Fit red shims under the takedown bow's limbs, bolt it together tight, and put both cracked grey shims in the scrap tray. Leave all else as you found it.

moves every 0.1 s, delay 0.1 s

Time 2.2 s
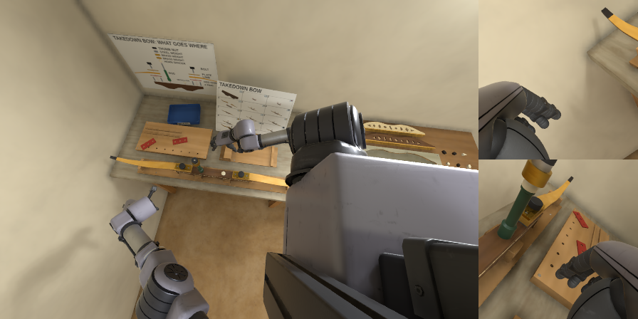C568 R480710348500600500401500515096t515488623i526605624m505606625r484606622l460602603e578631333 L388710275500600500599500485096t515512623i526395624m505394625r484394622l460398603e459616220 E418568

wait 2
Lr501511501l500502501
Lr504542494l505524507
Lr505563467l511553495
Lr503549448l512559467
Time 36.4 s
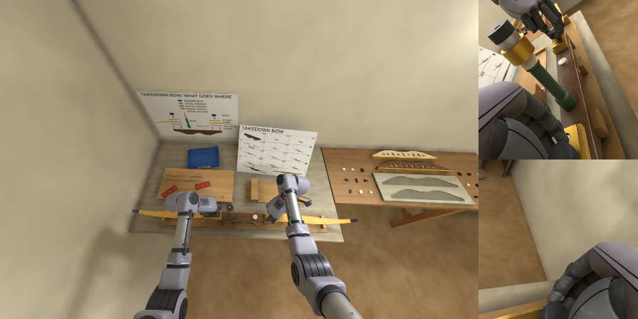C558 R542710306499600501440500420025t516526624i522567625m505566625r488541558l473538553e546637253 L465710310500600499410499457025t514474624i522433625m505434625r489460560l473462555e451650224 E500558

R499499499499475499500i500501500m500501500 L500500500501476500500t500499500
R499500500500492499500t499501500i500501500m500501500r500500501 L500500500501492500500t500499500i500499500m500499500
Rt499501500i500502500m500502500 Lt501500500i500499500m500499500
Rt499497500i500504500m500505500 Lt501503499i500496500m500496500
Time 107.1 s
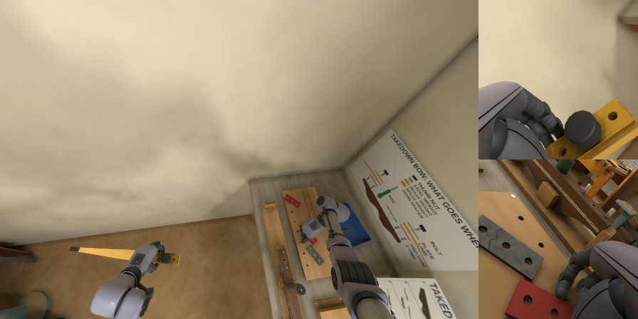C558 R586737286501600501414501449018t515523608i523568609m505543570r489540562l473537556e577642243 L419698258500600500491500400033t515476624i523429626m505429625r488457556l472460551e415634155 E500558

Rm500500497r500500497l500500498 Lt502482495i500509498m500510497
Lt501483496i500508498m500509497
R498500497m500500497r500501498l500501498 Lt501485496i500507498m500508497
R498496497 Li500507498
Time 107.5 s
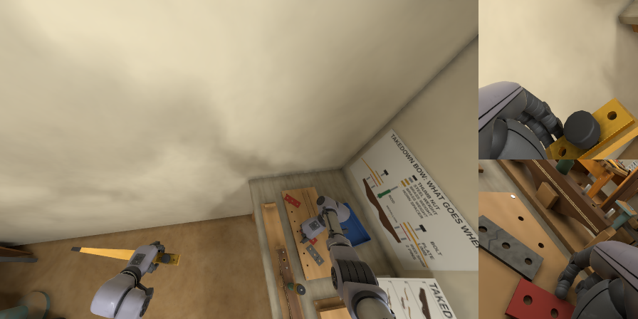C558 R586736285500600501414501449018t516523608i523568609m505543566r489540559l473538554e577642242 L419698258500600500491500400033t514477624i523429626m505429625r488457556l472460551e415634155 E500558

R499489498
R499481499i500495498m500501499r500501499l500501499 Lt502479494i500509498m500511496
R491473496500503500500i500496499 Lt503474492i500512497m500513495
R480468490500507500500i500495498 Lt503473492i499513497m500514495
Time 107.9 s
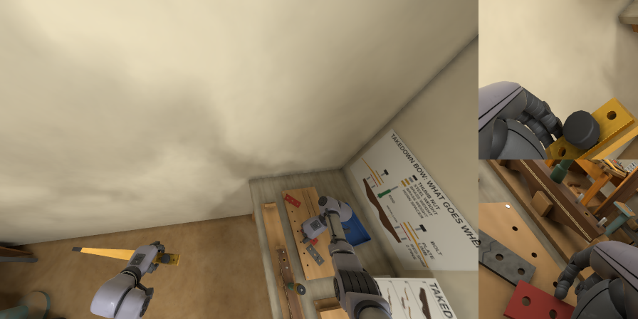C558 R585729285501600501413501450018t516523608i523568609m505544565r488542558l473539553e579646232 L419698259500600500491500400033t515476624i523429625m505429625r488457556l472460551e415634155 E500558

R470466484499510501500r500501500
R464466481499512501500
R462466480500514501500
R463468478500515501500 Lt503476493i500511498m500512496
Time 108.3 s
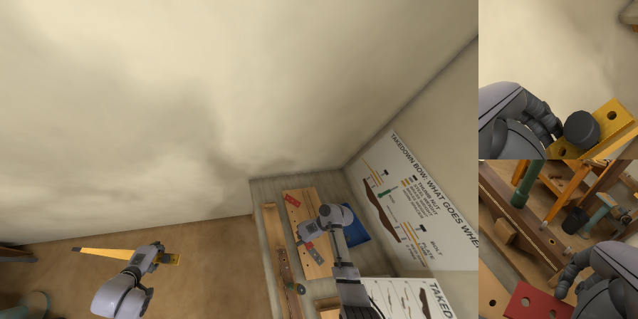C558 R571714277501600501406501465018t516523609i523568609m505544564r488542557l472539553e579651212 L419698258500600500491500400032t514476624i523429625m505429625r488457556l472460551e415634155 E500558

R463473474499517501500
R462481471499518501500 Lt502478494i500510498m500511496
R462494469500518501500 Lt502479494i500510498
R463504471500517501500 Lt502480495i500509498m500510497
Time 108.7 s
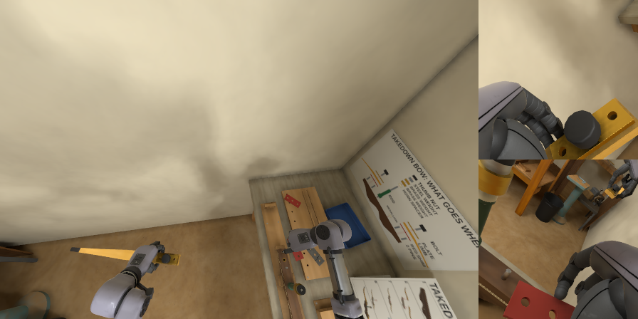C558 R555706266501600500401501489018t516523609i523568609m505544564r488542557l472539553e572653192 L419698258500600500491500400033t515477624i523429626m505429625r488457556l472460551e415634155 E500558

R472515478500512501500 Lt502481495i500509498
R484520488500506501500 Li500509498
R494515496i500496499 Li500509498
R498505499500501500500t501502499m500500501 Li500508498
